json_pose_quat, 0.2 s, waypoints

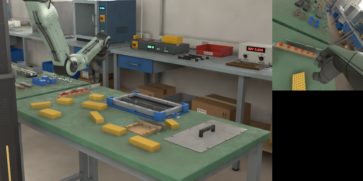R 515 326 94, -3 -20 -98, 13 97 -20, 26, tips 19 33 149, 30 78 150, 9 79 149, -13 49 80. Base. Camera -472 -1691 624, 51 82 -26, 85 -53 0
{"arm": {"position": [0.515, 0.326, 0.094], "rotation": [0.009, -0.068, -0.992, 0.102], "gripper": 0.026, "thumb": [0.019, 0.033, 0.149], "index": [0.030, 0.078, 0.150], "middle": [0.009, 0.079, 0.149], "ring": [-0.013, 0.049, 0.080]}, "base": [0.000, 0.000, 0.000]}

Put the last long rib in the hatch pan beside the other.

{"arm": {"position": [0.498, 0.388, 0.094], "rotation": [-0.001, 0.023, -0.993, 0.119], "index": [0.030, 0.079, 0.150]}}
